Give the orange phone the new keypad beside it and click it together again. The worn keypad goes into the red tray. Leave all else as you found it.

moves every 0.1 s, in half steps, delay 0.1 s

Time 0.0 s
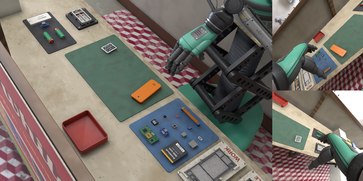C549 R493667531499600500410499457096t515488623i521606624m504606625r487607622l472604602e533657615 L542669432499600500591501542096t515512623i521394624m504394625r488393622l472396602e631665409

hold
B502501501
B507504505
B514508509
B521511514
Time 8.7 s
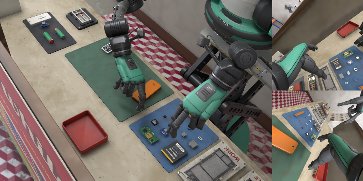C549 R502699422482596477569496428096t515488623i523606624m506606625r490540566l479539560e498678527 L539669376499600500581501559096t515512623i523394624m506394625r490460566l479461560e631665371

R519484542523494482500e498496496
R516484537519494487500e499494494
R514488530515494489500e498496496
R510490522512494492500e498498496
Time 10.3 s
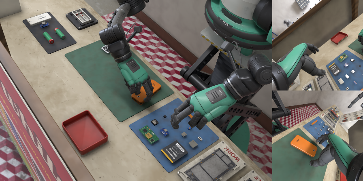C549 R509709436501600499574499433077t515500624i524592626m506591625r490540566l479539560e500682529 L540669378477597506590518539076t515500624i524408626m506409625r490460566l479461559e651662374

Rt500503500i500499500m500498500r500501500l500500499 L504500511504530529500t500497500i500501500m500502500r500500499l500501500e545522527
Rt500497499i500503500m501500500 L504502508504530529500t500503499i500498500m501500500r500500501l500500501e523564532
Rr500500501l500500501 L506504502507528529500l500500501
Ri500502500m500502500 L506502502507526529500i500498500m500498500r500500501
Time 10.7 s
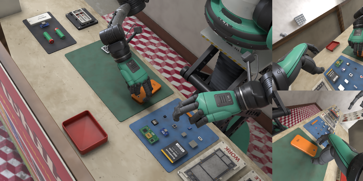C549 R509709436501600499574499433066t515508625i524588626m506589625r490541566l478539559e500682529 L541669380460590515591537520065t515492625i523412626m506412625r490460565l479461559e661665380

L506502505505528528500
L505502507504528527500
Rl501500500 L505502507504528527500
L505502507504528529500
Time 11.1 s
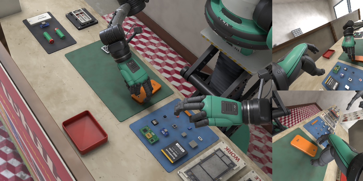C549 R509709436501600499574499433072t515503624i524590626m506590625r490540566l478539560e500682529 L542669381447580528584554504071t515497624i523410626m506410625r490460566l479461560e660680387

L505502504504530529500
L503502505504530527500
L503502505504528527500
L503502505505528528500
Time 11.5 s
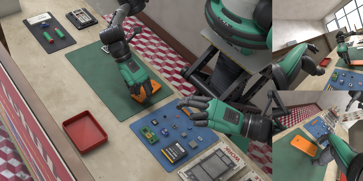C549 R509709435501600499574499433072t515503624i524590626m506590625r490540566l479539560e500682529 L542669383439567542570570490071t515497624i523410626m506410625r490460566l479461560e653692393

L503504505505528528500
L503504505504530527500
L502502504504530527500
L501502506505528528500
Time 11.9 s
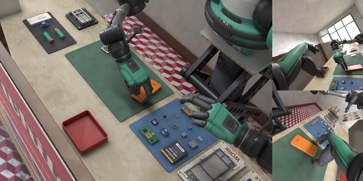C549 R509709435501600499574499433072t515503624i524590626m506590625r490540566l479539560e500682529 L543669384437553557551583480071t515497624i523410626m506410625r490460566l479461560e644699396

L501502506505528528500
L502504507504528527500
L502502504502526525500
L500502503502516517500
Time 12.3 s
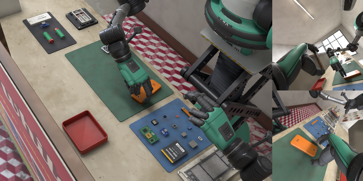C549 R509709435501600499574499433072t515503624i524590626m506590625r490540566l479539560e500682529 L543669386441538571528592474071t515497624i523410626m506410625r490460566l479461560e633701397

hold
L502500501500502500500
hold
hold
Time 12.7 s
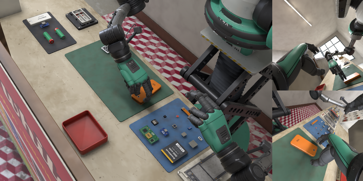C549 R509709435501600499574499433072t515503624i524590626m506590625r490540566l479539560e500682529 L543669387444533576519594473071t515497624i523410626m506410625r490460566l479461560e629702397

R507512501t500504500i500498500m500497500
R513522503500498500500t500505500i500496500m500495500
R513528503
R509526502t500504500i500499500m500498500
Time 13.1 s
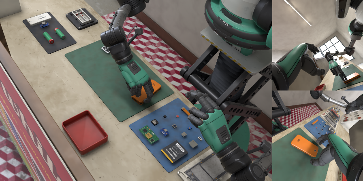C549 R510712436501600499574499433067t515506624i524588626m506588625r490540566l479539560e501683530 L543669387444533576519594473071t515497624i523410626m506410625r490460566l479461560e629702397

R504522501t500514500i500495500m500494499r500500498l500500498
R500518500t500500501i500499500m500499500r500499500l500500501
Rt500497500i500499500l500500501
Rt500493500r500500501l500500501
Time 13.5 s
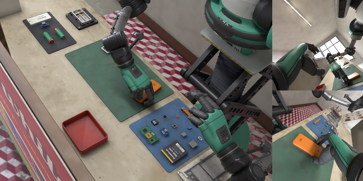C549 R511716436501600499574499433054t515515625i524584626m506583625r490540565l479539559e502685531 L543669387444533576519594473071t515497624i523410626m506410625r490460566l479461560e629702397

Rt500493500
Rt500495500m500501500
Rt500501500i500498500m500497500
R499500502t500508500i500492500m500492500
R499498502t500511500i500489500m500488500
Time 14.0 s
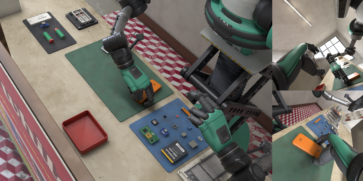C549 R511717436501600499574499433060t515509625i524585626m506584625r490540566l478539560e502685530 L544669387444533576519594473071t515497624i523410626m506410625r490460566l479461560e629702397

Rt500511500i500490500
Rt500506499i500498499m500498499r500500499
Rt500512498i499496499m500497498r500500497l501500497
Rt501518497i499494499m500494498
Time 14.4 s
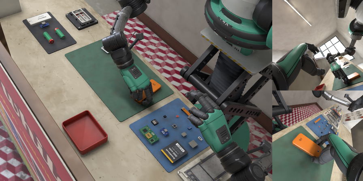C549 R511716436501600499574499433047t515515625i524577626m506576626r490540566l478539560e502685531 L543669387444533576519594473071t515497624i523410626m506410625r490460566l479461560e629702397

Rt501516497i499493499r500500497
R500494500t501517497i500490499m500490498r500500497l501501497 L496498505502500501500t500499500i500501500m500501500
R500476500497500497500 L478498529509500505500
R498458499494500495500r500500497 L460498558515500510500
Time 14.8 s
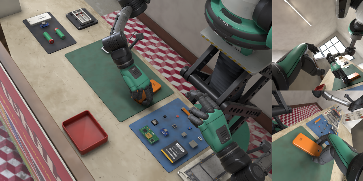C549 R511716436501600499574499433045t515517624i523577625m506577625r490540562l479539556e502685531 L543669387444533576519594473071t515496624i523410626m506410625r490460566l479461560e628702397

R497452497488502490500r500500497l500500498 L448500571518500513500e476530548
R494454495481504482500 L447498573518500515500e473528551
R494458492475504477500t502517497r500501497l500500498 L448498571520500514500e468528554
R492462491472504474500 L448498571520498514500e467526558
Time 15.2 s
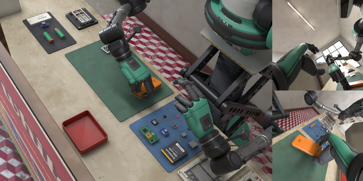C549 R510707435508599491573488433045t515517624i524577626m506576625r490540559l479540554e501684532 L533668400442519579511598485070t515496624i523411626m506410625r490460566l479461560e623707406

R491464492472504474500 L448498571520498514500e467520556
R491464492469504474500r500501499l500501499 L452496567518500513500e476512538
R494464492469504474500 L470498542512500507500e490504515
R493466489471504473500 L490500515
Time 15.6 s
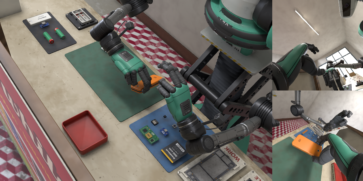C549 R509699432525592470567461436045t515517624i524577626m506576625r490541557l479540552e504688535 L523667415441502581501600499070t515496624i523411626m506411625r490460566l479461560e617711416

R495466488472504474500r499501499l500501499
R495466491472504474500
R492466491469504474500
R493466489469504474500
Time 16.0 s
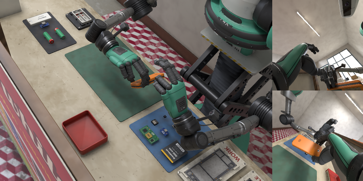C549 R508691430540578451555437445045t515517624i524576626m506576625r490542556l478542551e508693535 L521667417441499581500600501070t515496624i523411626m506411625r490460566l479461560e617712417

R493468489471504473500
R496466489471504473500
R496468489471504476500
R496468489471504476500
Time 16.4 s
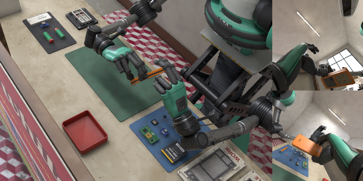C549 R507683427552556435540417460045t515517624i524576626m506576625r490542556l478542551e514699532 L521667417441499581500600501070t515496624i523411626m506411625r490460566l479461560e617712417

R495468488471504473500e526520475
R496468489471502473500
R495468488471504473500
R497468487471504473500
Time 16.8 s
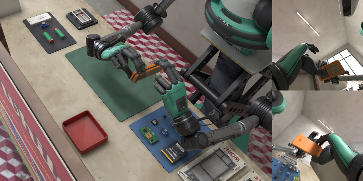C549 R506676424558530425522405479045t515516624i524576626m506576625r490542556l478542551e520703527 L521667417441500581500600501070t515496624i523411626m506411625r490460566l479461560e617712417

R497468487469504474500
R497470487472504477500
R499480492484502484500
R500492497
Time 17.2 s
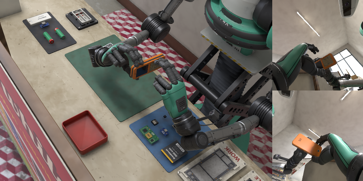C549 R505668422559503420504400499045t515516624i524576626m506576625r490542556l478542551e527707519 L521667417441500581500600501070t515496624i523411626m506411625r490460566l479461560e617712417

R500498500498500499500
hold
hold
hold
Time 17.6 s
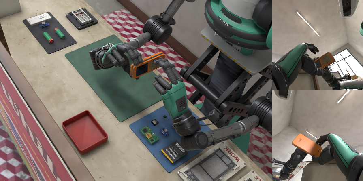C549 R505667421559499419501400502045t515516624i524576626m506576625r490542556l478542551e528707517 L521667417441499581500600501070t515496624i523411626m506411625r490460566l479461560e617712417

hold
R502498501
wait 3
L490498512499500502500t500496500i500504500m500504500
L479498522t500487500i500505500m500506499r500500499l500500499
L475496526498500499500t500497500i500501500m500502500r499500500l501500500
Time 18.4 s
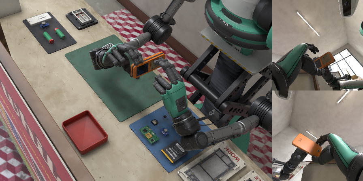C549 R506667421559499419501400502045t515516624i524576626m506576625r490542556l478542551e528707518 L521667418441500581500600501069t515495624i523412626m506411625r490460566l479461560e616712417

L480498525t500492500i500503500m500504500r500500499
L484498523t500504500i501500500m500500501r500500501l500500501
L487500518
L493500512i500499500
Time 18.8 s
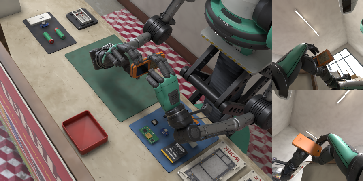C549 R505667421559499419501400502045t515516624i524576626m506576625r490542556l478542551e528707518 L516667423441500581501600500056t515487624i524416626m506416625r490460566l479461559e613712419

hold
Rt503518497i498491498r500501500
hold
Lt500496500i500502500m500503500
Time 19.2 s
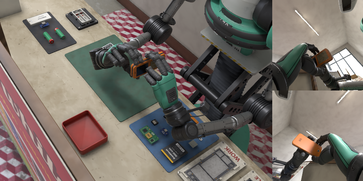C549 R505667421559499419501400502045t516516624i524576625m506576625r490542556l478542551e528707518 L515667424441500581501600500061t515491624i524415626m506415626r490460567l478461560e613712419

Lt500491500i500508500m500509500
Lt500488500i500511500m500512500
Li500511500m500506500
Lt500502500i500502500m500501499
